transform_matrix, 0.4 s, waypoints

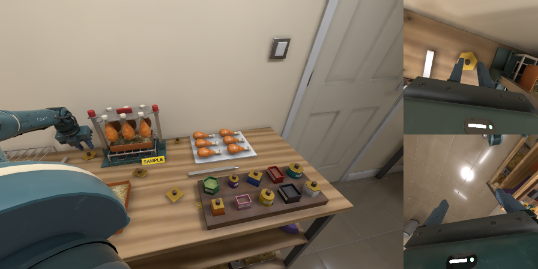R 330 -399 330, 0 0 -100, 0 100 0, 110. L 275 812 60, 22 25 -94, 77 -64 1, 32. Base. Head 34 34. Camera 102 50 524, 68 46 -57, 56 -83 0
right matrix: -1.000 0.001 0.000 0.330 0.001 1.000 0.001 -0.399 0.000 0.001 -1.000 0.330; gripper: 0.110
left matrix: 0.600 0.769 0.220 0.275 0.726 -0.639 0.253 0.812 0.335 0.008 -0.942 0.060; gripper: 0.032
base: 0.000 0.000 0.000
head: 0.599 0.602

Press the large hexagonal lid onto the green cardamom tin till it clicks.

right matrix: -1.000 0.001 0.000 0.330 0.001 1.000 0.001 -0.399 0.000 0.001 -1.000 0.331
left matrix: 0.602 0.767 0.219 0.277 0.723 -0.641 0.258 0.813 0.339 0.003 -0.941 0.051
